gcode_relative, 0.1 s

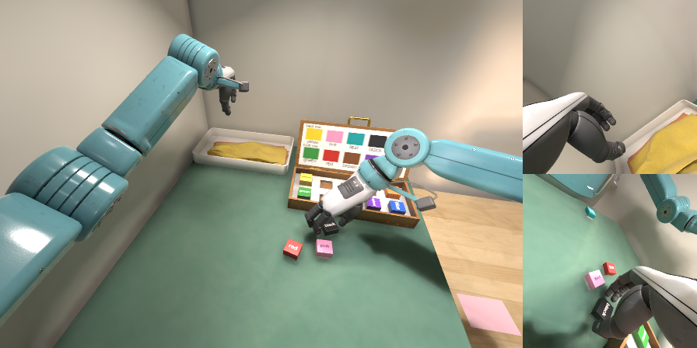R 508 -155 29, 14 3 -99, -24 97 -1, 47, tips 15 16 125, 21 78 126, 4 77 126. L 781 87 193, 33 -4 -94, -94 10 -33, 33, tips 15 -23 124, 21 -71 125, 4 -71 125. Base. Head 0 40. Camera 174 0 459, 76 0 -64, 0 -100 0

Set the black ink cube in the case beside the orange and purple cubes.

T1 G91 G1 X-0.3 Y0.3 Z-1.5 A0.0 B0.0 C0.0 S46.9
T2 G91 G1 X0.0 Y0.0 Z0.0 A0.0 B0.0 C0.0 S33.0
